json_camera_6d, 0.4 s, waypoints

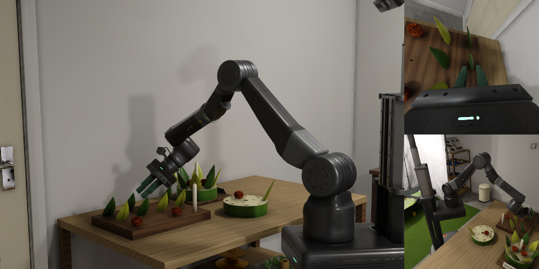R -213 206 1875, -71 68 -19, -63 -49 61, 21. Base. Camera 533, -1 -99 -13
{"arm": {"position": [-0.213, 0.206, 1.875], "rotation": [-0.319, -0.549, -0.773, -0.629, -0.487, 0.606], "gripper": 0.021}, "base": [0.000, 0.000, 0.000]}

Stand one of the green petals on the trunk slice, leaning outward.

{"arm": {"position": [-0.216, 0.209, 1.875], "rotation": [-0.318, -0.548, -0.774, -0.626, -0.491, 0.605], "gripper": 0.021}, "base": [0.000, 0.000, 0.000]}
